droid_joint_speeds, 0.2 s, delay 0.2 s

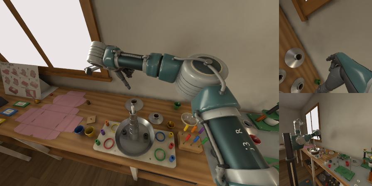R joints 107 -11 -90 73 61 -103 56, 549 174 312, 10 -49 -87, 98 20 0, 68, tips 15 -9 124, 17 104 124, 6 44 81, -10 40 66, -21 39 59. Torso joints 677. Base. Camera 136 20 606, 73 18 -66, 23 -97 0

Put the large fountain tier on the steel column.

[-0.08, 0.08, 0.04, 0.04, 0.00, 0.10, 0.04, 0.32, 0.000, 0.023, 0.000, -0.006, -0.041, 0.004, -0.001, 0.003, -0.005, 0.000, 0.000, 0.000, 0.000, 0.000, 0.000, 0.000, 0.000, 0.000, 0.00]
